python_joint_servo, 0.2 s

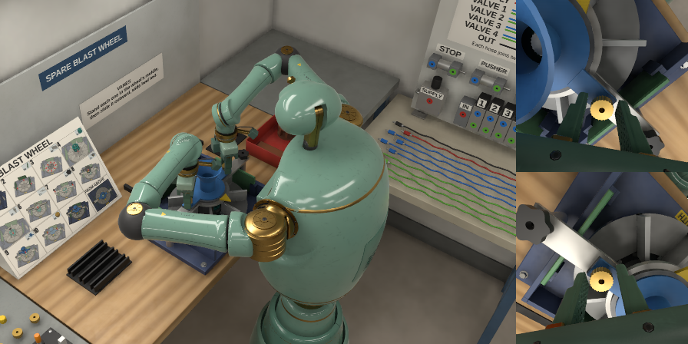R joints 107 37 -104 122 122 -94 67, 383 -129 119, -1 0 -100, -71 70 1, 35. L joints 93 25 -88 111 123 -111 -32, 404 58 119, -1 0 -100, -43 90 0, 35. Torso joints 333. Base. Camera -318 1110 1438, 31 -66 -69, -88 -47 5
right.servo_j([1.870, 0.649, -1.820, 2.136, 2.122, -1.645, 1.162])
right.gripper.move(0.035)
left.servo_j([1.623, 0.429, -1.539, 1.945, 2.151, -1.946, -0.550])
left.gripper.move(0.035)
torso.move(0.333)
base.move(0.000, 0.000, 0.000)

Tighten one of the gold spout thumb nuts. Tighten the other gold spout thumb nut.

right.servo_j([1.804, 0.654, -1.743, 2.136, 2.132, -1.733, 0.675])
left.servo_j([1.696, 0.429, -1.618, 1.945, 2.143, -1.844, -0.067])
